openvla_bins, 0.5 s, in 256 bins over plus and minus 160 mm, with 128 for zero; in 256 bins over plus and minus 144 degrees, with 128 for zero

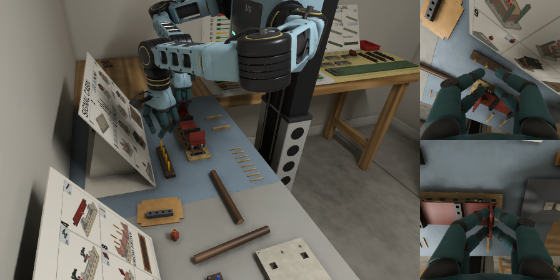R -108 -133 1057, -5 81 59, -37 -56 74, 1, tips 19 -7 131, 19 11 131, -19 9 131, -19 -8 131. L -139 -32 818, -4 82 58, -76 -40 51, 15, tips 19 16 131, 19 -16 131, -19 -16 131, -19 16 131. Base. Camera 588, 4 -82 -58

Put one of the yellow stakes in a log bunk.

126 109 118 128 128 128 36 128 121 128 128 131 128 128 132 128 128 123 128 112 127 186 129 96 105 36 128 128 128 128 128 128 128 128 128 128 128 128 128 128 128
